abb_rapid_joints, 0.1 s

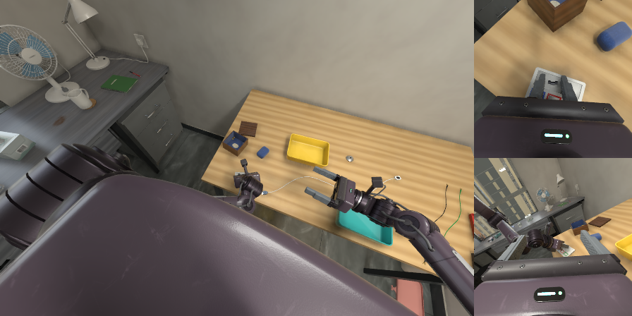R joints 26 54 -55 92 -32 48 -132, 437 -79 253, 5 100 -7, 94 -7 -33, 110. L joints 5 19 -60 83 61 -63 -136, 429 179 21, 46 40 -79, 65 -76 0, 30. Torso joints 871. Camera 113 32 785, 44 25 -86, 50 -87 0
T_ROB_R: MoveAbsJ [26.1,54.4,-55.2,92.0,-32.4,47.8,-132.2], vmax, fine, tool0;
T_ROB_R: g_MoveTo 110.0;
T_ROB_L: MoveAbsJ [4.8,18.9,-59.9,82.7,60.8,-63.0,-135.8], vmax, fine, tool0;
T_ROB_L: g_MoveTo 30.4;
Set_torso [870.7];

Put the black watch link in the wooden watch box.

T_ROB_L: MoveAbsJ [4.8,18.9,-59.8,82.7,60.6,-63.0,-135.7], vmax, fine, tool0;
T_ROB_L: g_MoveTo 0.4;
